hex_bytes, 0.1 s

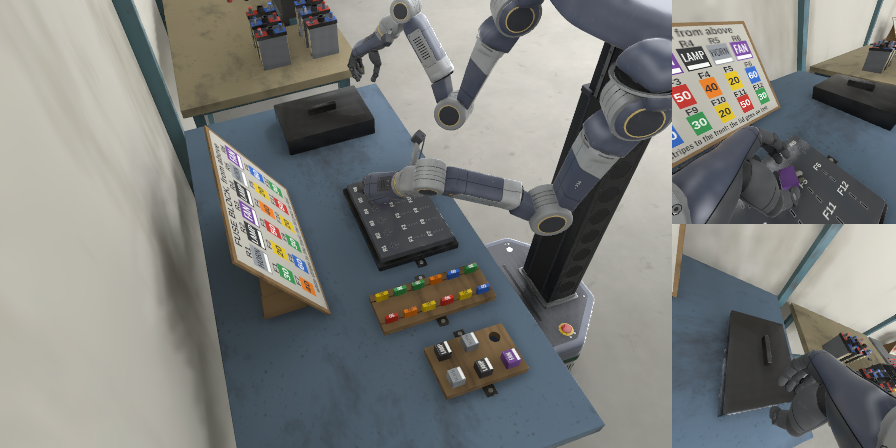R 20 826 1308, 0 100 -1, -96 0 30, 30, tips 15 25 124, 21 69 125, 4 69 125, -12 70 122, -28 72 109. L 43 909 917, 7 84 53, 99 0 -14, 41, tips 15 -19 124, 23 -75 125, 6 -75 125, -10 -40 66, -21 -39 60. Base. Camera 993, -6 75 66, 100 8 0

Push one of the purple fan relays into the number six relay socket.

800800800800800800AF28008008008008008008008008008008008008008008007F57FD7FB8028D680892F800800800800800800800800800800800800800800800800800800
